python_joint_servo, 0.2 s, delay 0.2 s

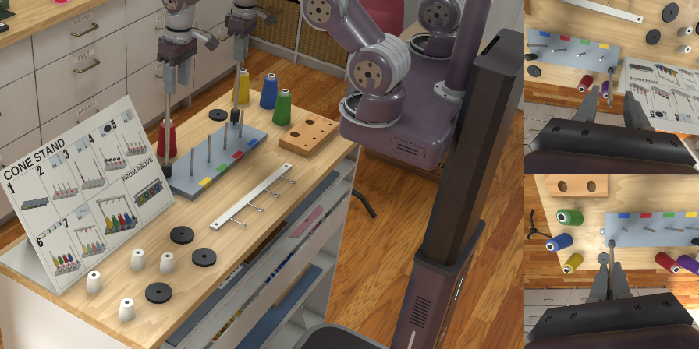R joints -6 52 23 56 0 48 -3, 575 -133 234, 1 0 -100, -16 99 0, 11. L joints 0 53 -1 82 0 45 -1, 556 195 289, 0 1 -100, 1 100 1, 44. Torso joints 968. Base. Camera -371 1495 1188, 37 -72 -59, -85 -51 9
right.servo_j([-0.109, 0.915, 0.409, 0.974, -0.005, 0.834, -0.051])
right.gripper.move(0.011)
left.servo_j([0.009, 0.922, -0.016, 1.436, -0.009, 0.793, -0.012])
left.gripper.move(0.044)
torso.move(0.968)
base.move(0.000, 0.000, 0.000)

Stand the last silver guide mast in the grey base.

right.servo_j([-0.109, 0.931, 0.412, 0.968, -0.005, 0.822, -0.051])
right.gripper.move(0.000)
left.servo_j([0.009, 0.921, -0.015, 1.438, -0.009, 0.792, -0.013])
